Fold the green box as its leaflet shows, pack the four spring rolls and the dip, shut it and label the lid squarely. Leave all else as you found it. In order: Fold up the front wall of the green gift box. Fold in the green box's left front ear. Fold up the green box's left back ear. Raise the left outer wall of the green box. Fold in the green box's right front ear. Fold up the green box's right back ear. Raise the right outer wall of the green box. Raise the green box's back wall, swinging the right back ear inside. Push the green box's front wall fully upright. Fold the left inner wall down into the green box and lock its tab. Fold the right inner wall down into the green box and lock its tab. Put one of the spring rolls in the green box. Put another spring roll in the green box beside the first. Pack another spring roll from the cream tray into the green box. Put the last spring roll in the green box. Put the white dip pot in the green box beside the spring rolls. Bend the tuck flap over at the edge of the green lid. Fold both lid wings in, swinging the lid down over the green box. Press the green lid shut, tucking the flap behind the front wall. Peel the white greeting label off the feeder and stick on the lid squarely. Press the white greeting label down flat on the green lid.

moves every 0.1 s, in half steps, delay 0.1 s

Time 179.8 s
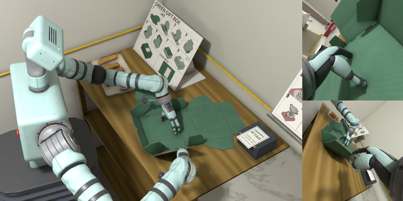C543 R530810493511595528508471596010t525541600i521591603m505536581e476773406 L520838568503600498442503581081t513509602i518411604m504412605e439798610

Rt488450503m499552525 Lm502496501
Rt492471496m500535506
Rm500514499
Lm502495501
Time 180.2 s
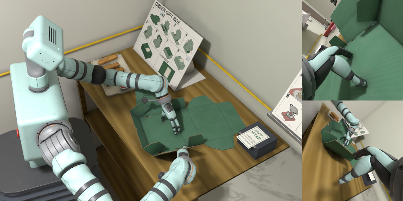C543 R530810493511595528508471596080t513491604i518589604m503587606e476773406 L520838568502600498442503581081t513509602i518411604m504412605e439798610

hold
hold
R528480532489490498500t500503501i500497501m500497500 Lm502494500
R551462563481480495500t500509501i500491501m500491500
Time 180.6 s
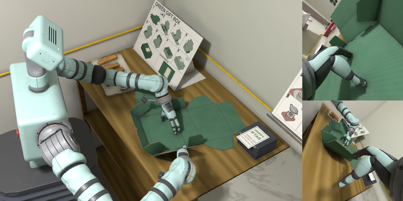C543 R532808496511596525504474596080t513489603i518589604m503589605e480772409 L520838568503600498442503581081t512508602i518411604m503412606e439798610

R558468582481480495500t500512501i500489501m500488500
R555482588485480496500t500512500i500488500m500488500
R547498590489482498500t500512500i500489500m500488500 Lm502494500
R541512591491484497500t500512500i500488500m500488500 Lm502493500
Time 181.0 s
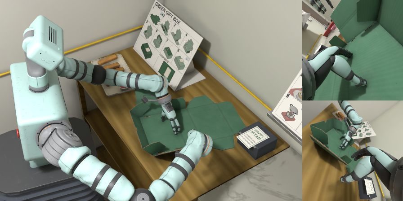C543 R544805516510598515487486598055t513505604i518573605m503573605e496771431 L520838568502600498442503581081t513509602i518411604m504411605e439798610

R529524592493486497500t500513500i500488500m500488500
R515534593498488498500t500506500i500497500m500499500
R504546585500490498500t501518497i499490499m500495499 Lm501493500
R496552572500494498500t500501500i500497500m500497500 Lm501492500
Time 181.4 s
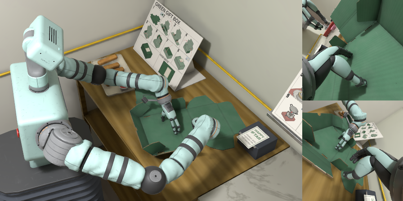C543 R546811533509599513479489597037t513516604i518565605m503567605e502774452 L520838568502600498442503581081t513508602i518411604m504411605e439798610

R494556550500498500500t500507499i500493499m500495499
R497558529500498500500t499495501i500501500m500498500
R500558514
R501552504
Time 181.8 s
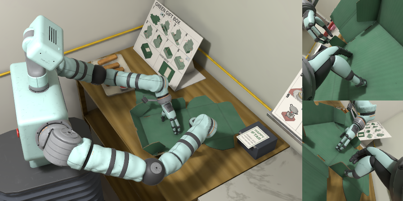C543 R545824541509599513477490597031t513518604i518561605m503562605e501779461 L520838568502600498442502581081t513509602i518411604m504406605e439798610

R500530500 Lm500498500
R502510500
Lm500501500
Lm500502501
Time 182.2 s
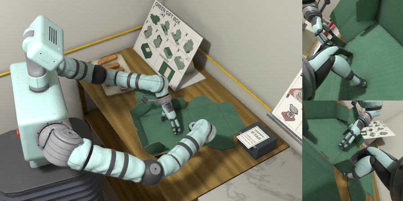C543 R545828541509599513477489597033t513516604i517562605m503562605e500781462 L520839568501600499442502581081t513509602i518411604m504405604e439798610

Lt500496500m500503501
Lm500504502
Lm500505502
R500498500 Lt500496501m500506502
Lm500507502
Lm499508502
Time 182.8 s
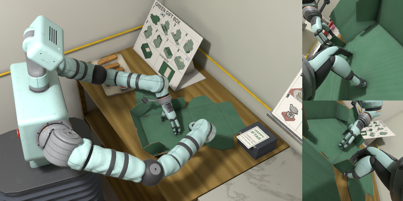C543 R545828541509599513477489597033t513516604i517562605m503562605e500781462 L520839568502600498442502582081t513510602i518411604m504406604e439798610

Lt500495501m499508503
Lm500509503
Lm500509503
Lm500510503
Rt500505500i500496500m500496500 Lm500511503
Lm500512503
Rt500505500i500496500m500496500 Lm500513503
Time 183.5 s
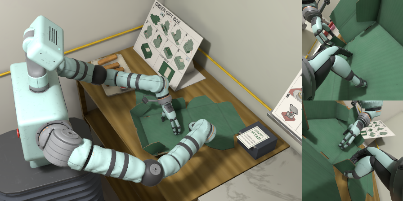C543 R545828541509599513477489597030t513518604i517560605m504561605e500781462 L520839568502600498442502582081t513510602i518411604m504406604e439798610

Rt500504500i500496500m500496500 Lm500514503
Rt500504500i500496500m500496500
Rt500504500i500496500m500496500 Lt501494501m500515503
Rt500504500i500496500m500496500 Lm500516503
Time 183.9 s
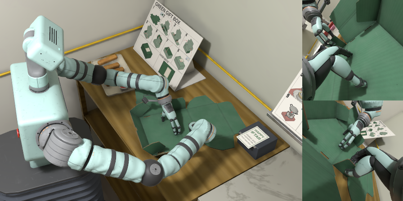C543 R545828541509599513477489597020t513523604i517555605m504556605e500781462 L520839568502600498442503582081t513510602i518411604m504407604e439798610

Rt500504500i500496500m500496500
Rt500504500i500496500m500496500 Lm500517503
Rt500504500i500495500m500496500 Lm500518503
Rt500504500i500495500m500495500
